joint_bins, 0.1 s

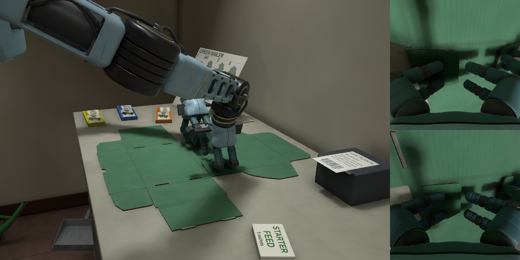R joints 59 18 -83 57 83 -61 -56, 537 -47 8, 0 34 -94, -1 94 34, 29, tips 19 -22 108, 19 23 109, -19 23 109, -19 -23 108. L joints 60 21 -83 61 -96 61 -55, 536 67 12, 0 -34 -94, 1 -94 34, 32, tips 19 23 109, 19 -26 110, -19 -26 111, -19 23 109. Torso joints 743. Base. Camera 192 -816 391, 33 88 -33, 94 -35 1

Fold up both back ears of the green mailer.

128 128 128 128 128 128 128 75 128 128 128 128 128 128 128 128 128 128 128 128 128 128 128 128 128 128 128 69 128 128 128 128 128 128 128 128 128 128 128 128 128 128 128 128
